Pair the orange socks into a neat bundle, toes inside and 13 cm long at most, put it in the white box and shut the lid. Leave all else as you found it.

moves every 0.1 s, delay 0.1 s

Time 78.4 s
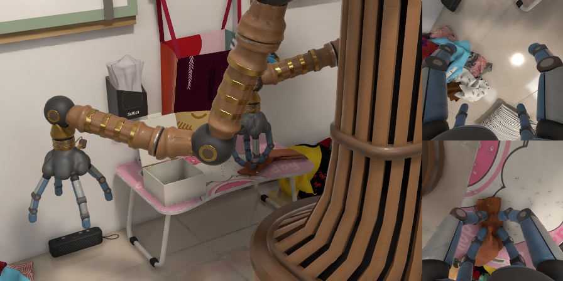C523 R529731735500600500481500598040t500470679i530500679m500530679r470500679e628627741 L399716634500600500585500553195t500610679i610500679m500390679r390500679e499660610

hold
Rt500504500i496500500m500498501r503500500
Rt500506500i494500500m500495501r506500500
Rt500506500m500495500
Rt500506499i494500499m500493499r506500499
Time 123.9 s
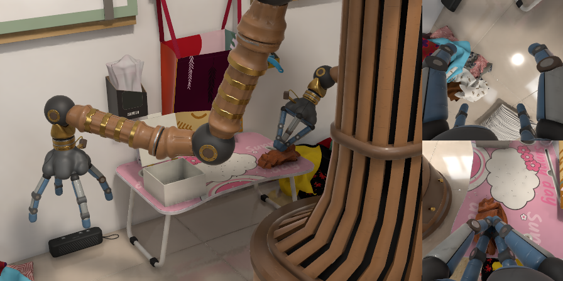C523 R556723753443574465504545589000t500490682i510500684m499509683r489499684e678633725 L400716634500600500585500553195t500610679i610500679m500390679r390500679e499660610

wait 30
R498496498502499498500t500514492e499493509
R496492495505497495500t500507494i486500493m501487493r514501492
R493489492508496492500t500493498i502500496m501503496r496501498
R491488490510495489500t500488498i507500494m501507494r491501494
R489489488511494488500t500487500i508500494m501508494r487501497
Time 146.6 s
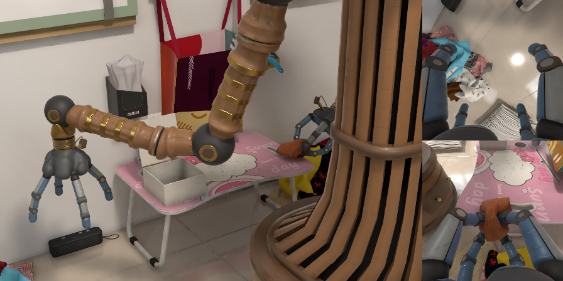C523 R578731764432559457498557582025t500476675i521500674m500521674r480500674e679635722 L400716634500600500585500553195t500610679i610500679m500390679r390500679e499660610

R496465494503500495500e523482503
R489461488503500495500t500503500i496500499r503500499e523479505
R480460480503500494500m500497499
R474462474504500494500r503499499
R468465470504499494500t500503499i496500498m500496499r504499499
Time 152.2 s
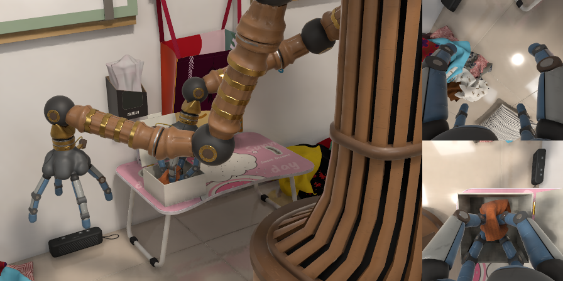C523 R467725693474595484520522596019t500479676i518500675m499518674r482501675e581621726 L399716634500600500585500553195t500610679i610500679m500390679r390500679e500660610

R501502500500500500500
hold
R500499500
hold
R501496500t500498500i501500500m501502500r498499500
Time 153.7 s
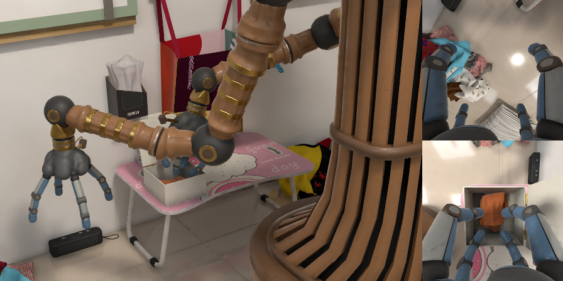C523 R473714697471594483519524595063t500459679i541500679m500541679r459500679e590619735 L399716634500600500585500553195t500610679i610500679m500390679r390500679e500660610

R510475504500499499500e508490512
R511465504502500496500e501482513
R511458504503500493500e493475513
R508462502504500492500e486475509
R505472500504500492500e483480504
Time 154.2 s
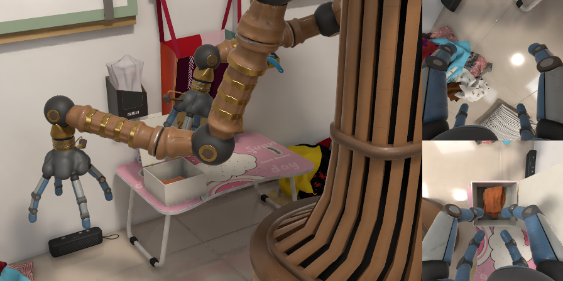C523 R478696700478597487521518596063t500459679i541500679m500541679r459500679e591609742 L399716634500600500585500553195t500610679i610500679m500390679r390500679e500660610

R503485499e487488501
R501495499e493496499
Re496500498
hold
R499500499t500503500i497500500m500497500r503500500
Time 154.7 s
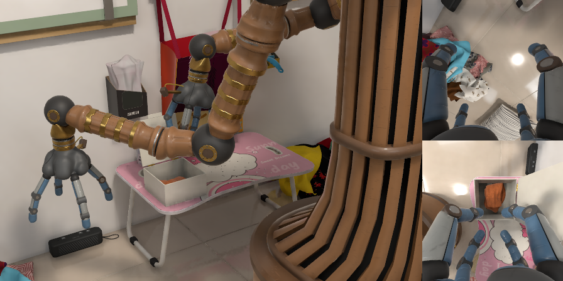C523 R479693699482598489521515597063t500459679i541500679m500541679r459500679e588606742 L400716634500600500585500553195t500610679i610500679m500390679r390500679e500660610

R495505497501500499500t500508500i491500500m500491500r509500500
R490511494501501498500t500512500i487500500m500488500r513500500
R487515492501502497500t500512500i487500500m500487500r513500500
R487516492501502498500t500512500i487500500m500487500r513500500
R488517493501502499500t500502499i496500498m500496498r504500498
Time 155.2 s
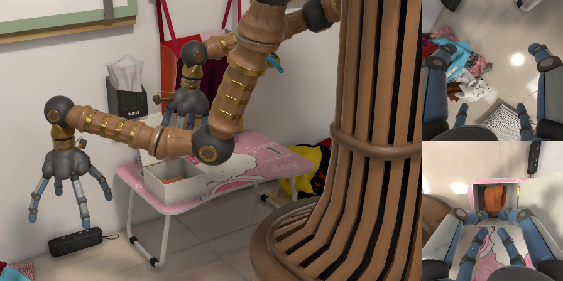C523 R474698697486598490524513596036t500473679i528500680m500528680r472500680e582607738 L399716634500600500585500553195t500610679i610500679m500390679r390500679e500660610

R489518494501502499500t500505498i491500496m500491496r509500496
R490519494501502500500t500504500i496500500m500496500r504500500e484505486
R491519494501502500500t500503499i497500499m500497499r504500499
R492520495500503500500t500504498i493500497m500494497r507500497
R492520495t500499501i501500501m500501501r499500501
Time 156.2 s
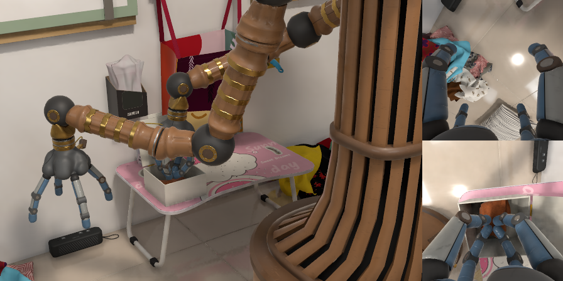C523 R465722692487599491531512594018t500480678i517500677m500518677r484500677e569616721 L399716634500600500585500553195t500610679i610500679m500390679r390500679e500660610

R501515500t500499500i502500501m500502501r498500501
R501513500t500501500i499500500m500499500r502500500
R501512500t500503499i496500498m500496498r505500498
R502507501502498498500t500506497i492500496m500492496r508500495
R504501502504495496500t500504498i494500497m500494497r506500497
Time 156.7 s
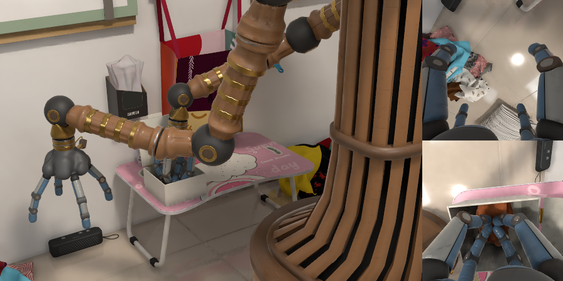C523 R465729692488599492530511595008t500485676i511500675m500513675r489500675e568618717 L400716634500600500585500553195t500610679i610500679m500390679r390500679e500660610

R507498503505493494500t500501500i499500500m500499500r501500500
R509498504506492492500t500499501i501501501m500500501r499500501
R509499505506491490500i501501501m500501501
R509500504506490490500t500499501i502500501m500502501r498501501
R507499503505492492500t500498501i503500501m500503501r497501501
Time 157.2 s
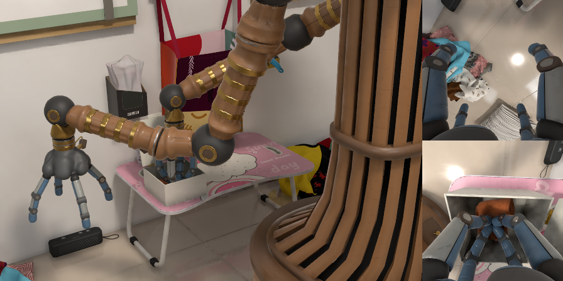C523 R469729694502600501517499599009t500484676i512500675m500514676r489499675e562615713 L399716634500600500585500553195t500610679i610500679m500390679r390500679e500660610

R505497503503495494500t500498501i503500502m500503502r497500502
R503492501t500498501i503500502r497500502
R502486500m500502502e498492505
R500483499t500499501i502500501m500502501r498500501
R499481500500501501500t500499501
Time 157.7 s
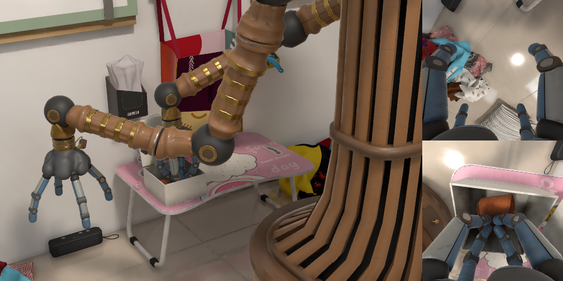C523 R471724695508600505510494599016t500482678i516500678m500517678r485500678e558611712 L399716634500600500585500552195t500610679i610500679m500390679r390500679e500660610

R501479500499502502500t500494501i507500501m500506500r493500501
R501475500498503504500t500485501i517500502m500516501r483500502
R501467501496504506500t500481500i522500501m500521501r477500501e517491527
R502458502495505508500t500484500i518500501m500517501e522489532
R504455504495505508500i511500500m500510500r489500500e526489532
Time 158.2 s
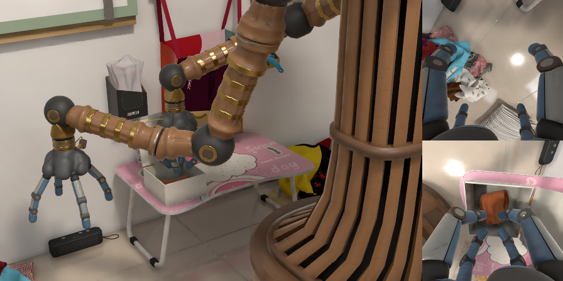C523 R471708696499600500517500599054t500463679i536500679m500536679r464500679e567606726 L400716634500600500585500553195t500610679i610500679m500390679r390500679e500660610

R506457504495505506500e524490527
R506465505496503504500e518492519
R505476503497502503500e512495512
R503488501
hold
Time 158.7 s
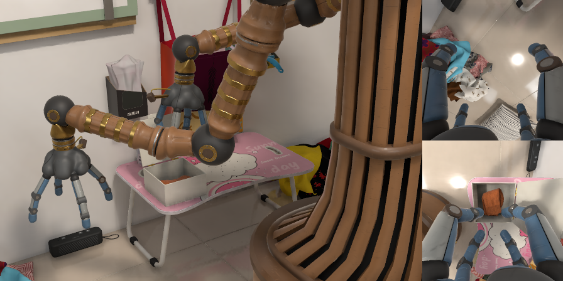C523 R473692697490599495522507597062t500459679i541500679m500541679r459500679e576602736 L399716634500600500585500553195t500610679i610500679m500390679r390500679e500660610

hold
hold
R498506498499500501500t500503500i496500500m500497500r503500500
R495514495498500503500t500509500i491500500m500492500r509500500
R494519494498500503500t500513500i487500500m500488500r512500500
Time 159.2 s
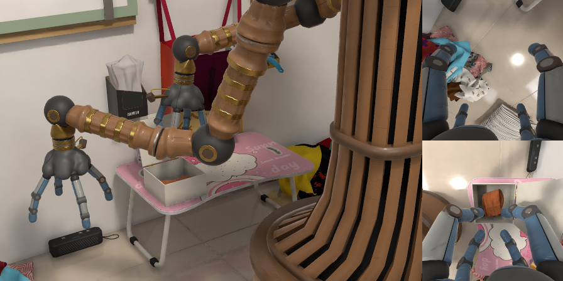C523 R472696696489599493522509597055t500463679i538500679m500538679r462500679e576605735 L400716634500600500585500553195t500610679i610500679m500390679r390500679e500660610

R494519494499500503500t500513500i487500500m500488500r513500500
R494519494499500503500t500513500i487500500m500487500r513500500
R494520495499500503500t500506499i493500499m500494499r506500499e496510491
R494520495t500504499i494500499m500494499r506500499e494507490
R495520494t500503499i495500498m500496498r504500498e492508488
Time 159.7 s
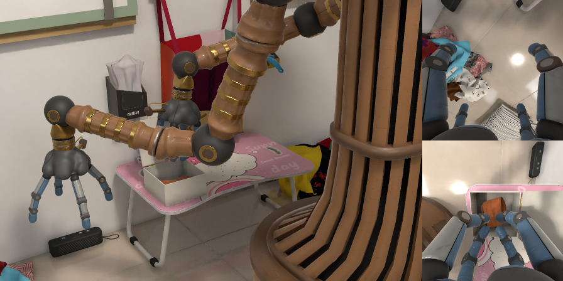C523 R468707693486599491521512597025t500479678i522500679m500523679r477500679e574610730 L399716634500600500585500553195t500610679i610500679m500390679r390500679e500660610

R495521494t500505498i492500496m500492497r508500496
R495521495t500499500i500501500m500501500r499500500
R496520496t500501499i497500499m500498499r503500499
R497520497t500498501i503500502m500502502r498500502
R498518498t500501500i499500500m500499500r501500500
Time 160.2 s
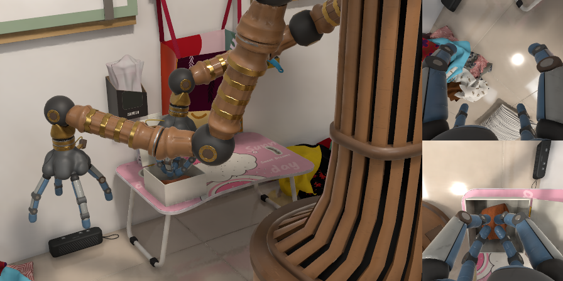C523 R465718691486599490521512597019t500481677i517500677m500519677r482500677e571614724 L399716634500600500585500553195t500610679i610500679m500390679r390500679e500660610

R500515499t500504498i495500497m500494497r505500497e496504492
R501514499t500508496i489500494m500488494r511500494
R501513500t500499501i501500501m500501501r499500501
R501513500t500499501i500500501m500501501r500500501
R501511501t500495503i508500504m500506504r493500504
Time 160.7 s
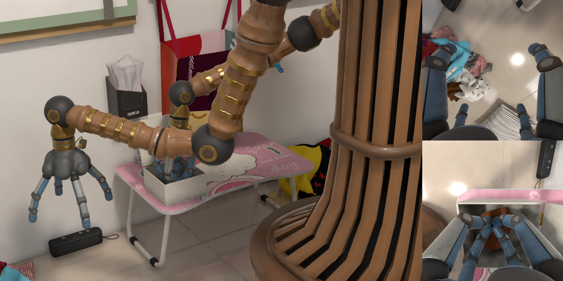C523 R465728690485598491521512597012t500483677i514500676m500516676r485500676e570618719 L399716634500600500585500553195t500610679i610500679m500390679r390500679e500660610

R504506501502499498500
R506502503503499496500m500504502
R507500504504498494500i504500502m500503502r496500502
R509499505504498493500i504500502m500503502
R508499504504499494500t500499501m500504502r496500502
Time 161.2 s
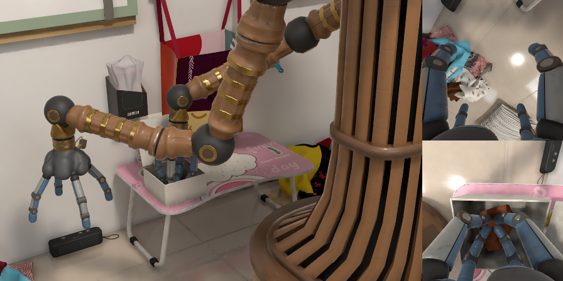C523 R468729692494600496519506598018t500481679i519500678m500519679r482500678e566617716 L399716634500600500585500553195t500610679i610500679m500390679r390500679e500660610

R507498504504499495500
R505493502i503501502m499503501
R502486501t500499500r497501502e497492506
R501482500500500499500
R500480500t500498500i502500500m500501500r496501501
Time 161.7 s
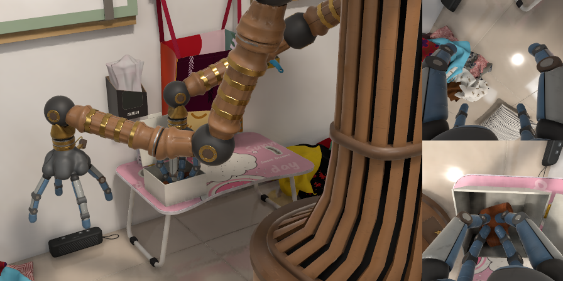C523 R470724694498600499519501598022t500480679i521500680m500521680r479500680e565614718 L400716634500600500585500553195t500610679i610500679m500390679r390500679e500660610

R501479500t500493500i506500499m500506499r493500499
R501475500t500488500i511500499m500512499r489500499
R500465502500501500500t500484499i516500499m500516499r485499499e502485514
R501457505499502500500t500487500i514500500m500515500r486499500e503481518
R501453506499502501500t500492500r491500500e507481519
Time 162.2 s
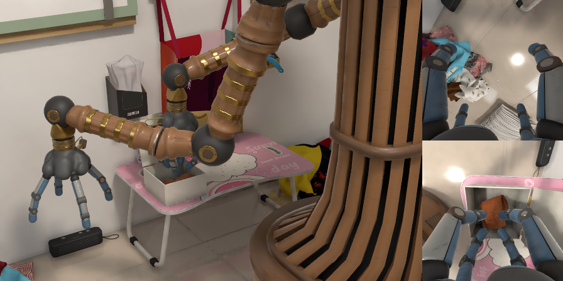C523 R470708695498600499520501598054t500463679i536500679m500536678r464500679e567607726 L399716634500600500585500553195t500610679i610500679m500390679r390500679e500660610

R501454506498502502500e509483518
R501463505498501502500e507487514
R501475503498501502500e505493509
R501486501
hold
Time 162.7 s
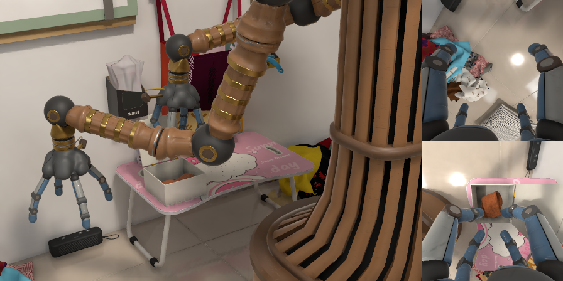C523 R470691697494600496522505597062t500459679i540500679m500541679r460500679e571601734 L400716634500600500585500553195t500610679i610500679m500390679r390500679e500660610

hold
R500500500
R500498501
R498488504502500500500
R495477508505500501500
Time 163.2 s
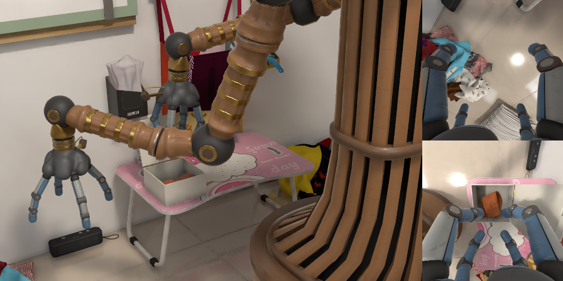C523 R470689698494600497522504597062t500459679i540500679m500541679r460500679e571600734 L399716634500600500585500553195t500610679i610500679m500390679r390500679e500660610

R489467515508500501500e488477502
R483463522509500500500e483471500
R479469526508500500500e482475496
R477481529506500500500e484483492
R477493530e485490489
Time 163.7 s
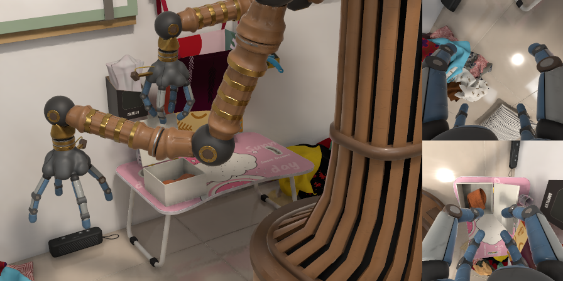C523 R461675709493599510522492597062t500459679i540500679m500541679r460500679e565589734 L400716634500600500585500553195t500610679i610500679m500390679r390500679e500660610

R479503527
R487514516
R496522506
R500526501
R502525499
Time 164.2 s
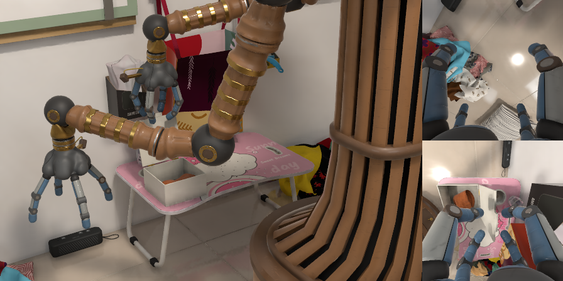C523 R453681718494599511522490597062t500459679i540500679m500541679r460500679e559589728 L399716634500600500585500553195t500610679i610500679m500390679r390500679e500660610

R506516491500500501500e502509498
R511506482499500500500e506504503
R516500475498500499500e506504504
R519499471498500499500e508506505
R519500469498500499500e507508503
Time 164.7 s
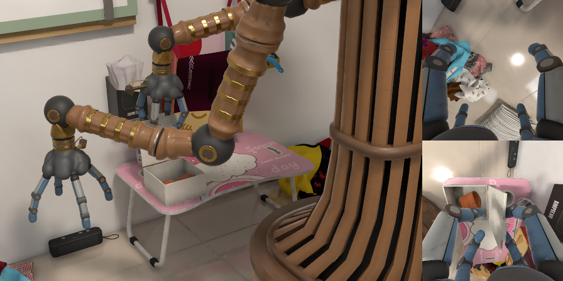C523 R460687708494599510522492597062t500459679i540500679m500541679r460500679e562594729 L399716634500600500585500553195t500610679i610500679m500390679r390500679e500660610

R519503469e506507502
R516509474501500501500
R513515479505500503500
R512519480509500505500
R513521479512500507500
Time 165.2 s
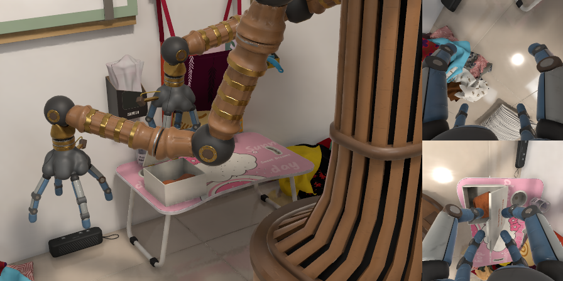C523 R468693695490598516523487596062t500459679i540500679m500541679r460500679e566599729 L399716634500600500585500553195t500610679i610500679m500390679r390500679e500660610

R512523481514500508500e498511491
R511523483515500509500e494510488
R509521485516500509500e495514485
R508520488516500509500e497522481
R506518491514500509500e502528480
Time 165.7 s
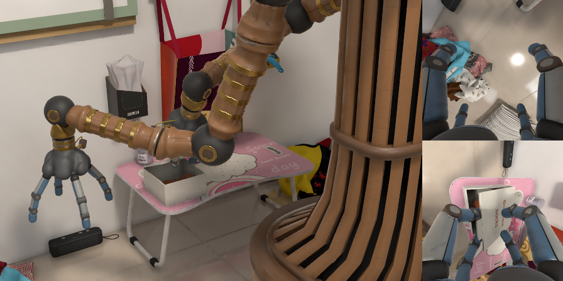C523 R472704688475589540526467591062t500459679i540500679m500541679r459500679e564605725 L399716634500600500585500553195t500610679i610500679m500390679r390500679e500660610

R505516493512500508500e506530481
R505510492508499505500e506524485
R507505490504499502500e505517490
R508502489e506514493
R508502488e507515492
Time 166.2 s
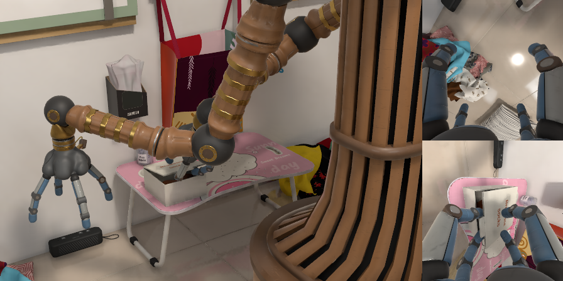C523 R476710683467579552530457585062t500459679i540500679m500541679r459500679e568619716 L400716634500600500585500553195t500610679i610500679m500390679r390500679e500660610

R508500487e509517491
R510498485e511520490
R513496483e513521490
R516491482499500500500e517522491
R524482488496500498500e524519501
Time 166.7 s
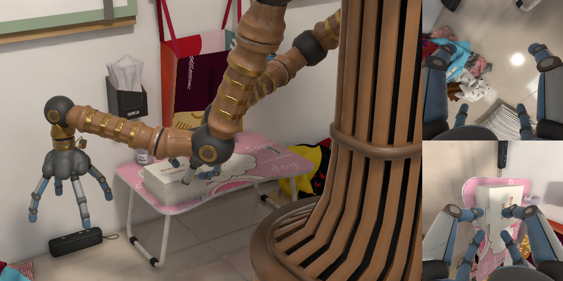C523 R482708674467580551529457586062t500459679i540500679m500541679r459500679e575629712 L399716634500600500585500553195t500610679i610500679m500390679r390500679e500660610

R532474497493500496500e527510514
R536469506491501494500e528501524
R535467512490501493500e528496527
R528473513491500494500e524495522
R520481511493500495500e517496515
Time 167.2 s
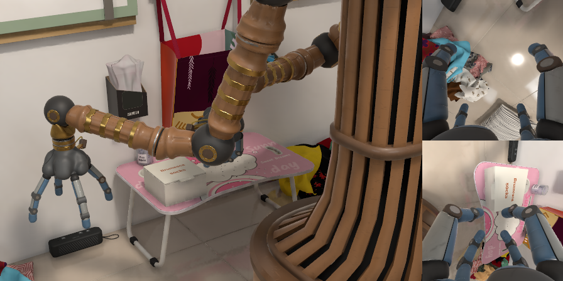C523 R499693677475589537526469592062t500459679i540500679m500541679r459500679e591631724 L399716634500600500585500553195t500610679i610500679m500390679r390500679e499660610

R511490506
R504496502499501498500
hold
hold
hold
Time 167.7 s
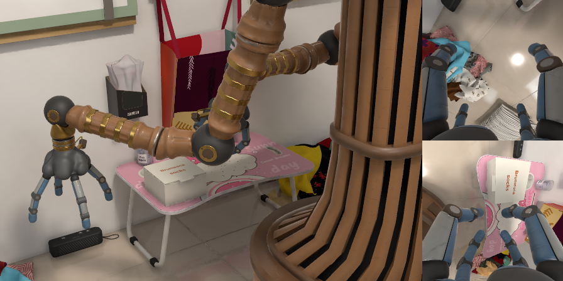C523 R502691678478591534525472593062t500459679i540500679m500541679r459500679e593631726 L399716634500600500585500553195t500610679i610500679m500390679r390500679e500660610

hold
hold
hold
hold
hold
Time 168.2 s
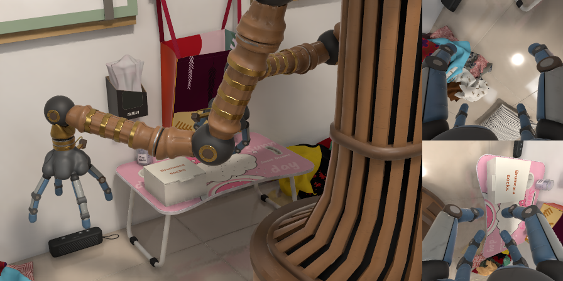C523 R502691678478591534525471592062t500459679i540500679m500541679r459500679e593630726 L400716634500600500585500553195t500610679i610500679m500390679r390500679e500660610

hold
hold
hold
hold
hold
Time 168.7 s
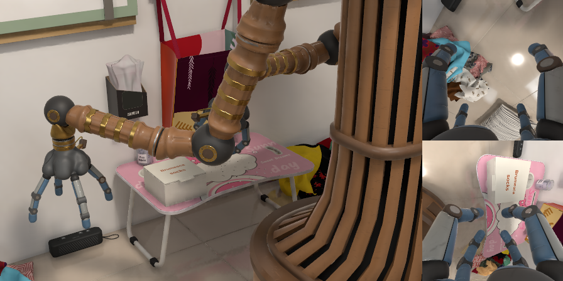C523 R502691678478591534525471592062t500459679i540500679m500541679r459500679e593630726 L400716634500600500585500553195t500610679i610500679m500390679r390500679e500660610

done
